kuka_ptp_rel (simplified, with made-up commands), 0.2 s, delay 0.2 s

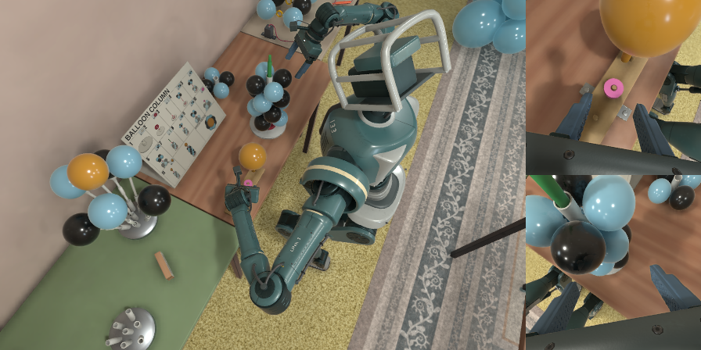R joints 83 77 -57 134 -78 82 14, 363 -221 269, 33 35 -88, 71 -70 -1, 91. L joints 56 87 -78 132 -87 42 -34, 333 221 75, 21 -56 -80, -94 -34 0, 54. Torso joints 317. Base. Camera 54 639 1144, 21 -41 -89, -89 -46 0

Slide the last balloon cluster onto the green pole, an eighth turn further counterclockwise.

R: PTP_REL {A1 -3.01, A2 -2.03, A3 -1.47, A4 -8.08, A5 -1.75, A6 -2.49, A7 -8.12}
L: PTP_REL {A1 0.00, A2 0.05, A3 0.00, A4 0.06, A5 -0.03, A6 -0.02, A7 0.03}
